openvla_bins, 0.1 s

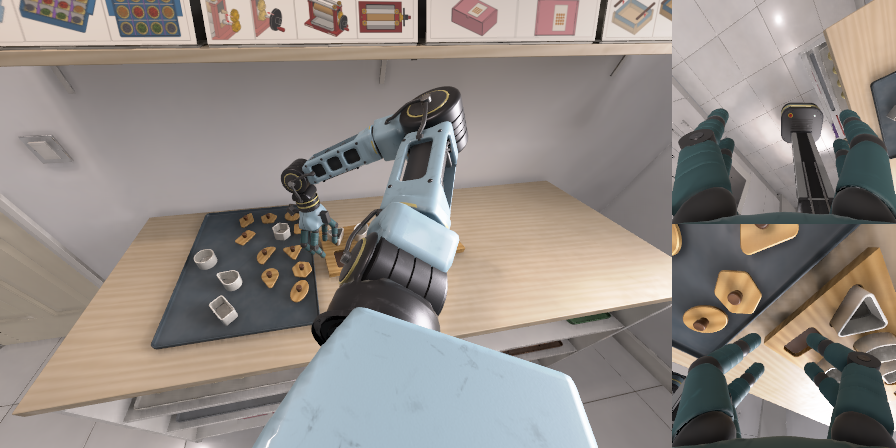R -37 62 658, 24 80 55, 52 -58 62, 46, tips 19 -31 130, 19 31 131, -19 31 131, -19 -31 131. L -528 262 106, 0 74 67, 34 -63 70, 112, tips 19 66 131, 19 -66 131, -19 -66 131, -19 66 131. Base. Head -70 42. Camera 578, 0 -74 -67

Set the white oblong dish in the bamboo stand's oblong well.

111 134 122 128 131 130 108 128 128 128 128 128 128 128 128 128 128 128 128 128 128 128 128 128 128 255 128 128 128 128 128 128 128 128 128 128 128 128 128 128 128 128 128
